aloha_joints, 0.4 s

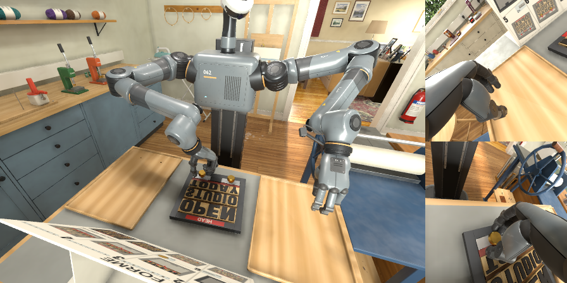R joints 76 44 -76 107 110 -70 -66, 442 14 48, 11 -9 -99, -73 67 -14, 35, tips 16 21 124, 26 72 124, 6 73 125, -13 40 66. L joints 45 113 -65 130 63 -34 52, 514 388 114, 0 0 -100, -100 1 0, 39, tips 16 -18 124, 26 -74 125, 6 -75 125, -13 -40 66. Torso joints 658. Base. Camera 945 201 538, -80 -23 -55, -29 96 2
[0.784, 1.971, -1.134, 2.261, 1.102, -0.589, 0.911, 0.41, 0.016, -0.018, 0.124, 0.026, -0.074, 0.125, 0.006, -0.075, 0.125, -0.013, -0.040, 0.066, 1.335, 0.774, -1.333, 1.870, 1.927, -1.217, -1.146, 0.37, 0.016, 0.021, 0.124, 0.026, 0.072, 0.124, 0.006, 0.073, 0.125, -0.013, 0.040, 0.066, 0.658, 0.000, 0.000, 0.000]

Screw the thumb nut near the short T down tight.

[0.783, 1.970, -1.134, 2.262, 1.097, -0.590, 0.916, 0.41, 0.017, -0.019, 0.124, 0.026, -0.074, 0.125, 0.006, -0.074, 0.125, -0.013, -0.040, 0.066, 1.393, 0.579, -1.345, 1.694, 1.972, -1.590, -1.813, 0.37, 0.017, 0.021, 0.124, 0.025, 0.072, 0.124, 0.006, 0.073, 0.125, -0.013, 0.040, 0.067, 0.658, 0.000, 0.000, 0.000]
